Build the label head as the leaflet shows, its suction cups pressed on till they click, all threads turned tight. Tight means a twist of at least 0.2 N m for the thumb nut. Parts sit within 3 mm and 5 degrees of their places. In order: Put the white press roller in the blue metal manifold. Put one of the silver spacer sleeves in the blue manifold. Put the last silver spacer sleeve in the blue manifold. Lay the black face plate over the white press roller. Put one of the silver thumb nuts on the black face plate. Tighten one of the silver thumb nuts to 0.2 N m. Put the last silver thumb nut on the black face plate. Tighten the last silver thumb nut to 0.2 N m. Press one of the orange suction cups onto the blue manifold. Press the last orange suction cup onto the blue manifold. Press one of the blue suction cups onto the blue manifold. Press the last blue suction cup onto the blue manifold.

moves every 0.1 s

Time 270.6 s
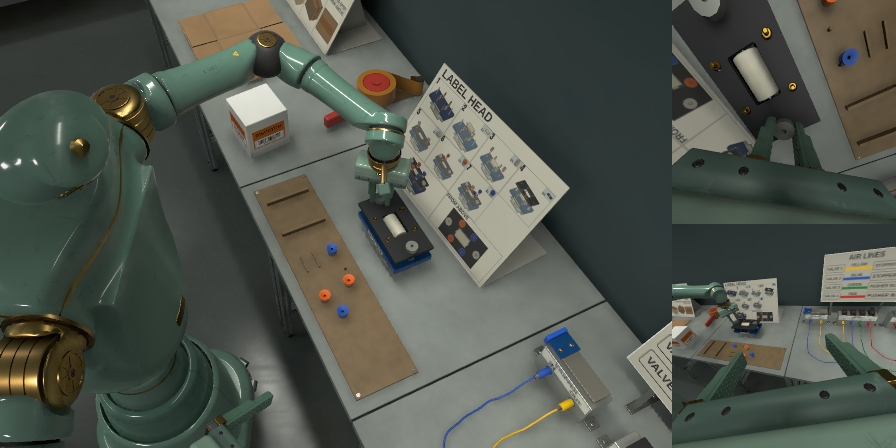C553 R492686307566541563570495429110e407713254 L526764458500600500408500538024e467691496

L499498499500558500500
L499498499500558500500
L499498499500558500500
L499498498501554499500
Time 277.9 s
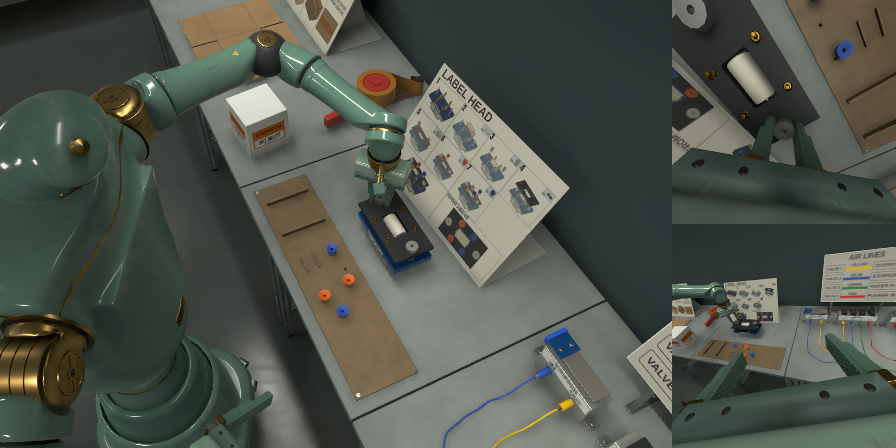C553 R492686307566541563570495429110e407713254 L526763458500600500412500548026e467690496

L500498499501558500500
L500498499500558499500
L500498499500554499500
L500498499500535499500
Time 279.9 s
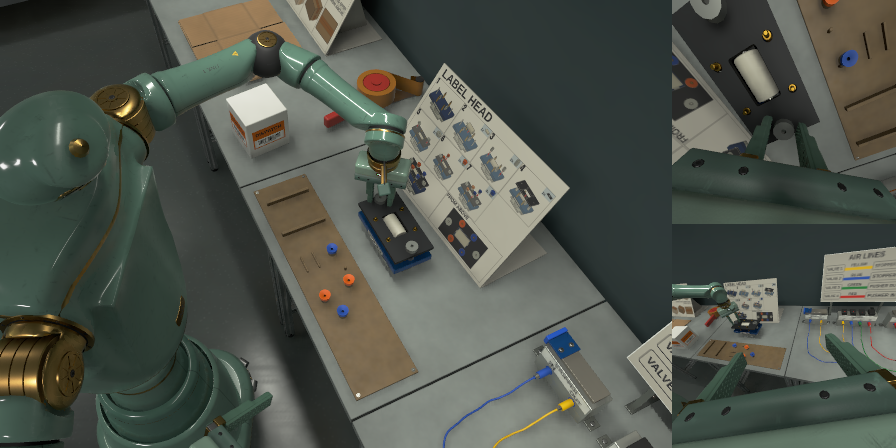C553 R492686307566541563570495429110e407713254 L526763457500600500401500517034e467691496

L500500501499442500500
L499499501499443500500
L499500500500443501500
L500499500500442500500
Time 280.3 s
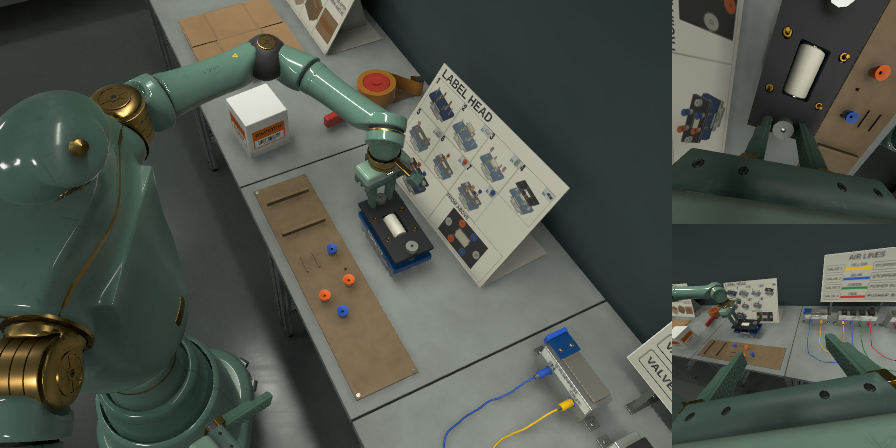C553 R492686307566541563570495429110e407713254 L526763457500600500421500439034e466693496

L500500500500442500500
L499500500499442500500
L499500500499442500500
L499500500500442500500
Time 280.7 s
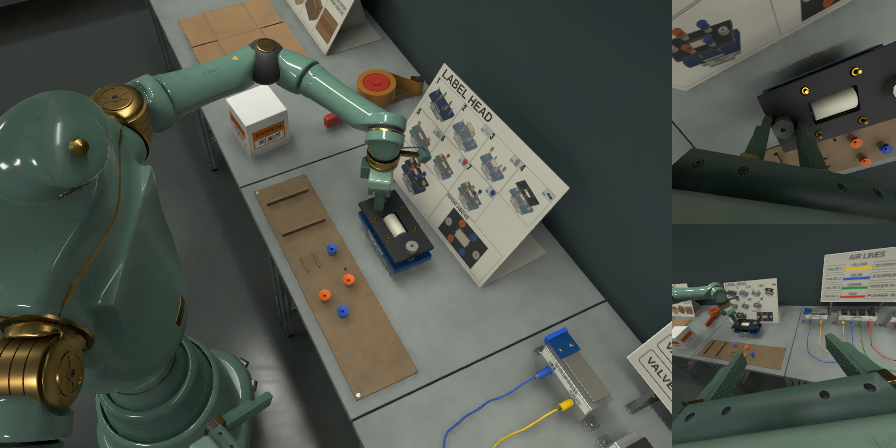C553 R492686307566541563570495429110e407713254 L526763457500600500493500400034e466696497

L500499500500443500500
L500499500500443500500
L500499500499442500500
L499500500499442500500
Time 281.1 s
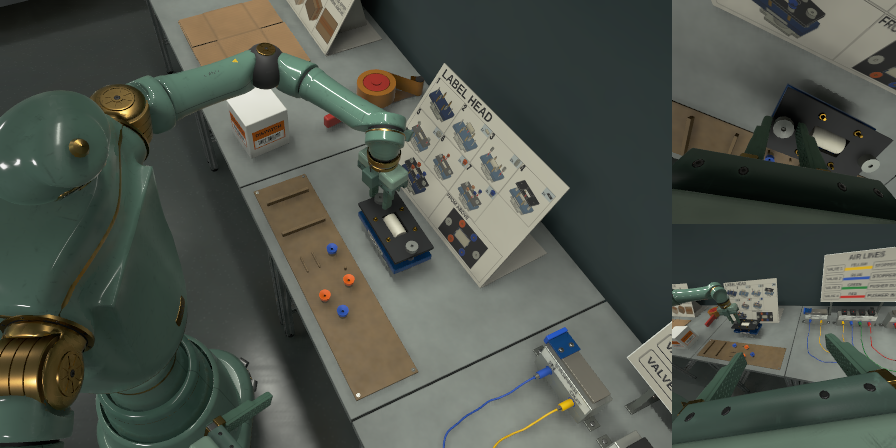C553 R492686307566541563570495429110e407713254 L526763457500600499569499428034e465699497

L499500500500442501500
L499500500500443501500
L500500500500443500500
L500500501500442500500
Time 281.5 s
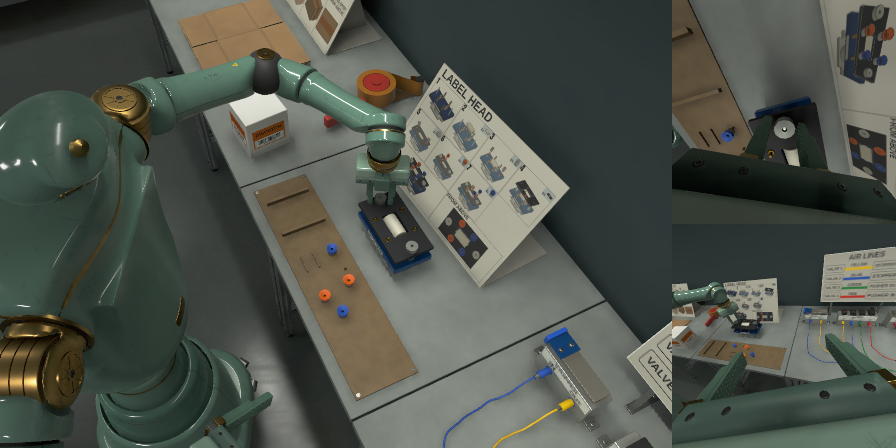C553 R492686307566541563570495429110e407713254 L526763457500600500600500502034e465702497

L499500500499442500500
L500500500499442500500
L499500500500442500500
L499499500500443501500
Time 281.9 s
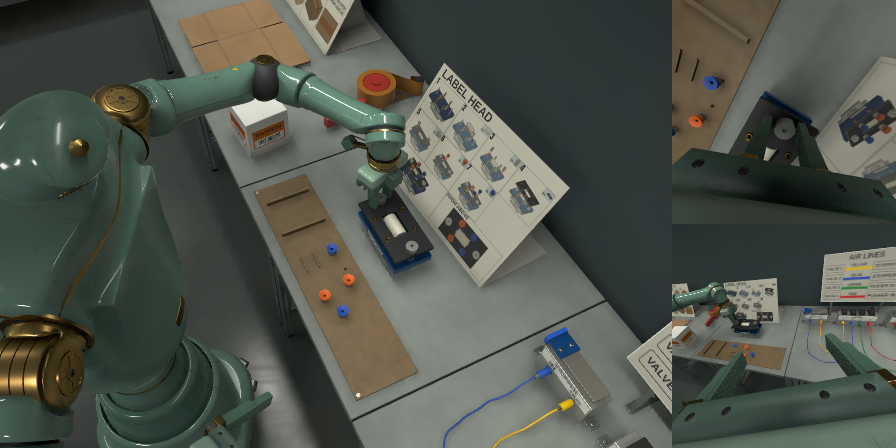C553 R492686307566541563570495429110e407713254 L526763457500600500565500576034e464706496

L500499500500447500500
L500500500500466500500
L500500500500486500500
hold
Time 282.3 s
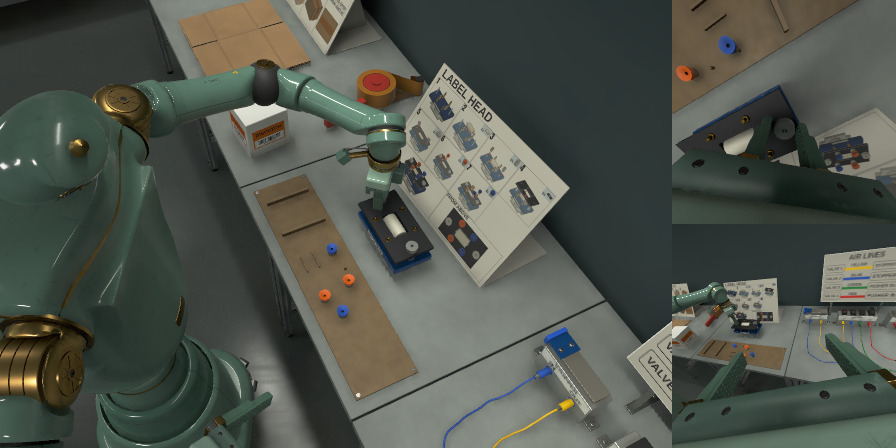C553 R492686307566541563570495429110e407713254 L526763457500600500529500596034e464709495

hold
L499500500500501500466
hold
hold
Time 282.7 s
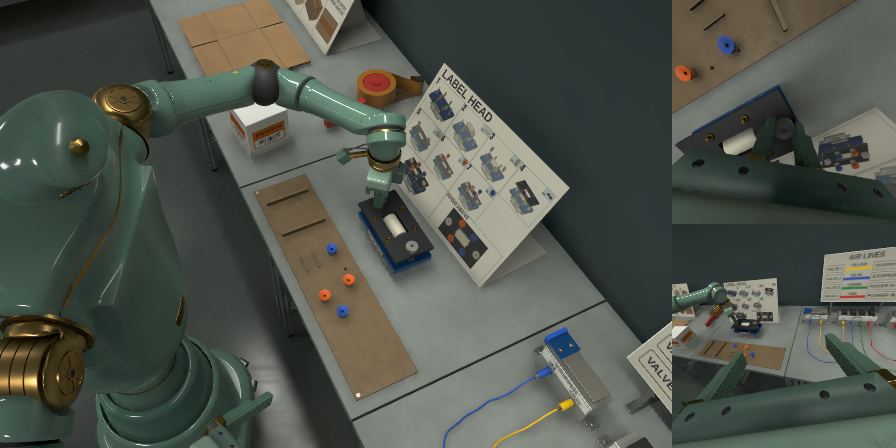C553 R492686307566541563570495429110e407713254 L526763458500600500529500596025e464709496

hold
L499500499499504500500
L499500499499522500500
L499499499500542500500
L499499499501552500500
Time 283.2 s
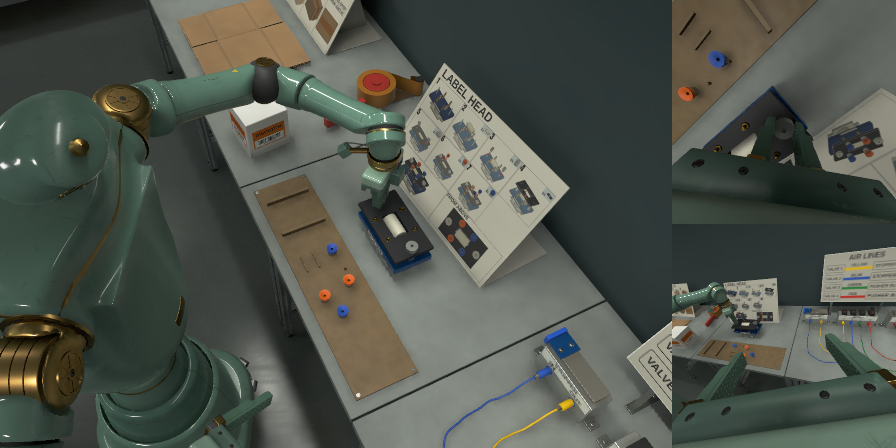C553 R492686307566541563570495429110e407713254 L526763458500600500556500583025e464707496

L499499499501554500500
L499499500500554500500
L499499500500554500500
L499499500500555500500
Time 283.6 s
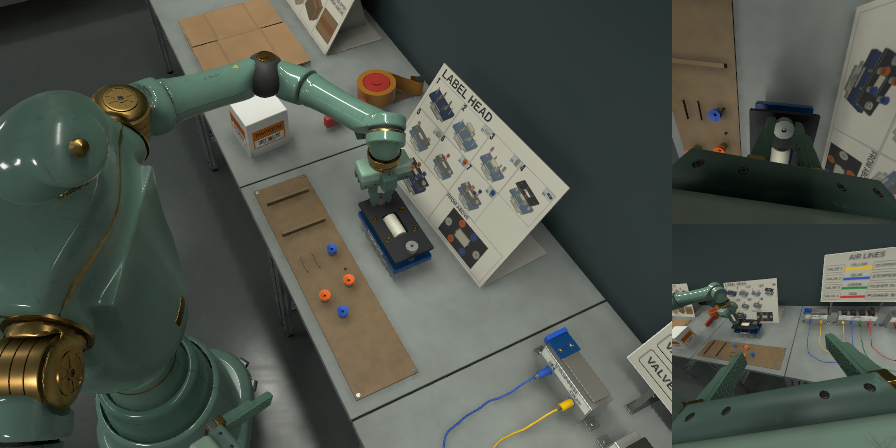C553 R492686307566541563570495429110e407713254 L526763458500600500598500520024e465704497

L499499500501555500500
L499499499501554500500
L499499499501554500500
L499499499500554500500
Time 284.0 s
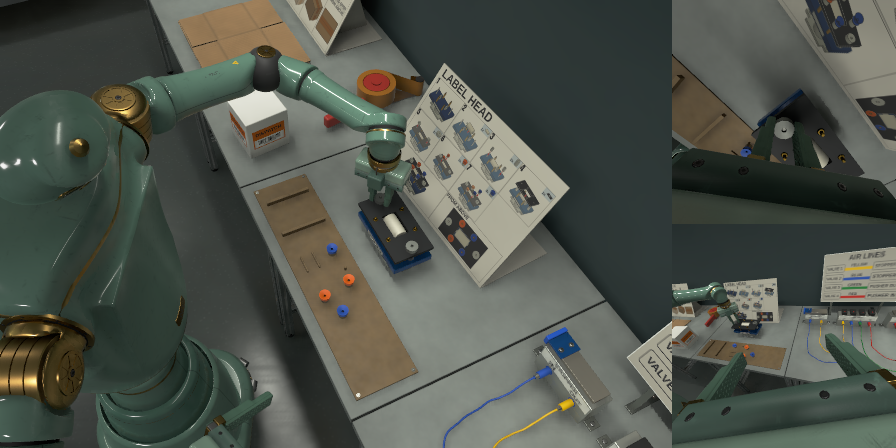C553 R492686308566541563570495429110e407713254 L526763458500600500583500445024e465700497

L499499499500554500500
L499499499500554499500
L499499499500554499500
L500499499500554500500
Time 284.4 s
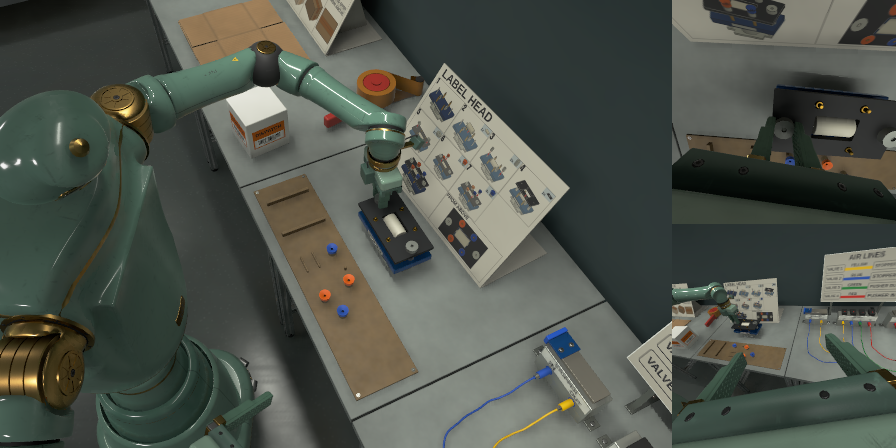C553 R492686307566541563570495429110e407713254 L526763458500600499511499401024e466696497

L500499499501554500500
L500499499501554499500
L500499499500554499500
L500499499500554499500
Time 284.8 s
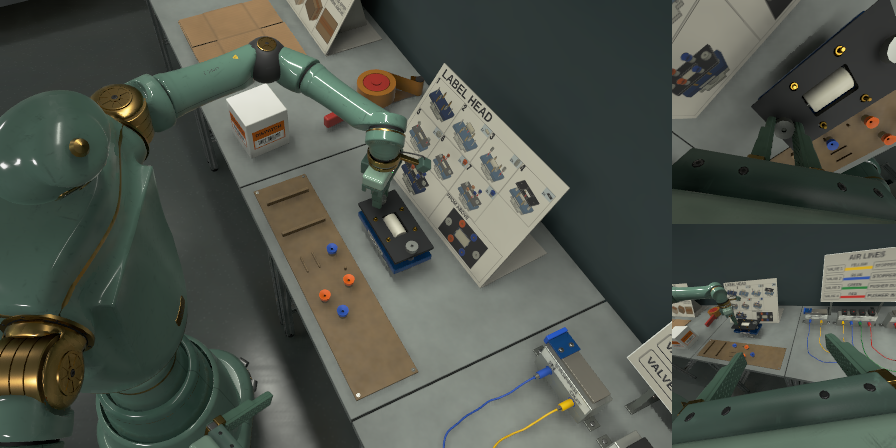C553 R492686307566541563570495429110e407713254 L526763458500600500446500416024e466694497

L500498499500554499500
L500498498500554499500
L500498498500555499500
L499498498500555499500
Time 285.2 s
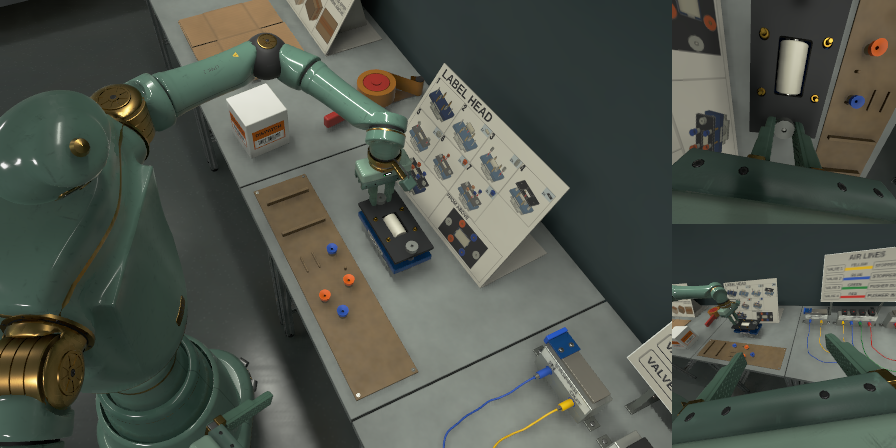C553 R492686308566541563570495429110e407713254 L526763458500600500402500478024e467692496

L499498498501555499500
L499499500501555500500
L500499500500555500500
L500499500500555500500
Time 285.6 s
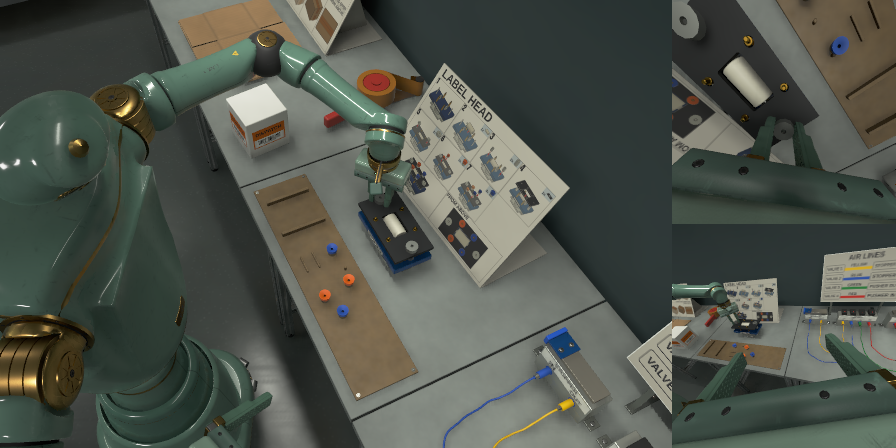C553 R492686307566541563570495429110e407713254 L526763457499600500415500553025e467690496

L501499500500551499500
L501499500500534499500
hold
hold
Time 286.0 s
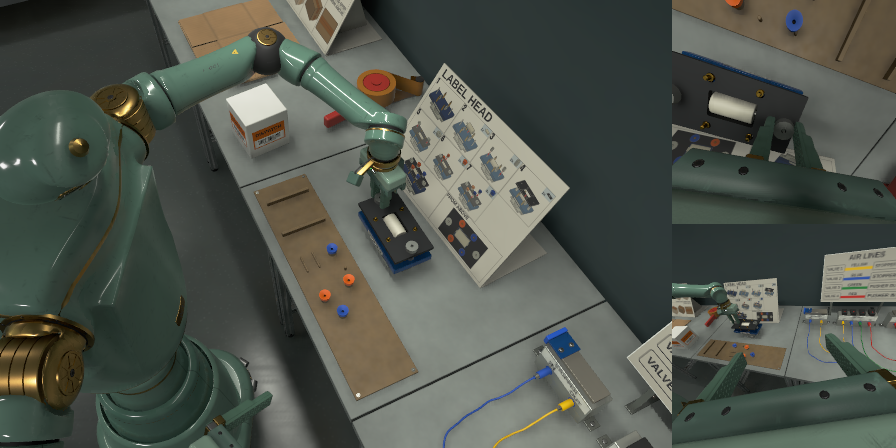C553 R492686307566541563570495429110e407713254 L526763458500600500451500587026e467688496

hold
L500499499500521499500
L500499499500538499500
L501499499500531500500
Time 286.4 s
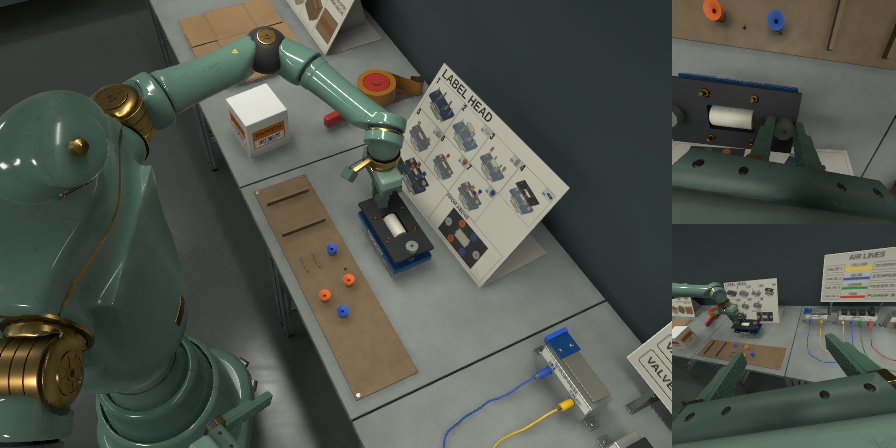C553 R492686307566541563570495429110e407713254 L526763458500600500475500597025e467688496

L501499499
hold
L501499499500501499500
L501499499500501499520
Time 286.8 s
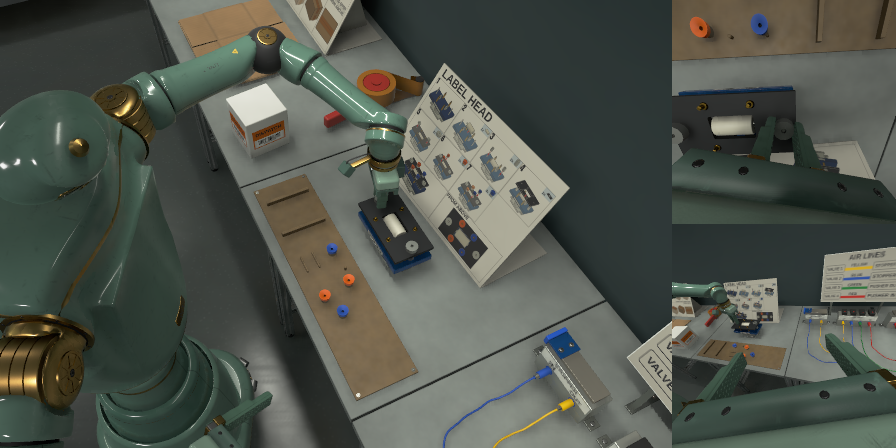C553 R492686307566541563570495429110e407713254 L526763458499600500485500599024e467688495

hold
hold
hold
hold
